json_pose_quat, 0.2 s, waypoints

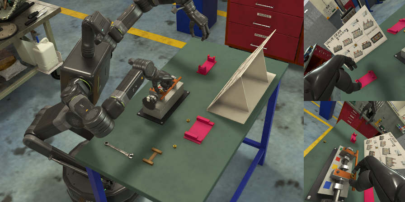R 447 -82 992, 0 -1 -100, 54 84 -1, 9, tips 15 30 124, 15 64 125, 7 43 71, -10 40 66, -22 39 59. L 567 283 1063, 0 0 -100, -93 37 0, 46, tips 14 -16 125, 24 -76 125, 6 -77 125, -10 -40 66, -21 -39 59. Camera 797 -1372 2119, -22 71 -67, 97 23 -7
{"right": {"position": [0.447, -0.082, 0.992], "rotation": [0.001, 0.283, 0.959, -0.004], "gripper": 0.009, "thumb": [0.015, 0.030, 0.124], "index": [0.015, 0.064, 0.125], "middle": [0.007, 0.043, 0.071], "ring": [-0.010, 0.040, 0.066], "little": [-0.022, 0.039, 0.059]}, "left": {"position": [0.567, 0.283, 1.063], "rotation": [0.000, -0.561, 0.828, 0.000], "gripper": 0.046, "thumb": [0.014, -0.016, 0.125], "index": [0.024, -0.076, 0.125], "middle": [0.006, -0.077, 0.125], "ring": [-0.010, -0.040, 0.066], "little": [-0.021, -0.039, 0.059]}}

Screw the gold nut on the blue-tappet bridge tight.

{"right": {"position": [0.449, -0.082, 0.991], "rotation": [-0.002, 0.043, 0.999, -0.003], "index": [0.015, 0.063, 0.125], "middle": [0.007, 0.043, 0.073], "little": [-0.021, 0.039, 0.059]}, "left": {"position": [0.568, 0.283, 1.062], "rotation": [0.000, -0.560, 0.828, 0.000], "thumb": [0.015, -0.016, 0.124]}}
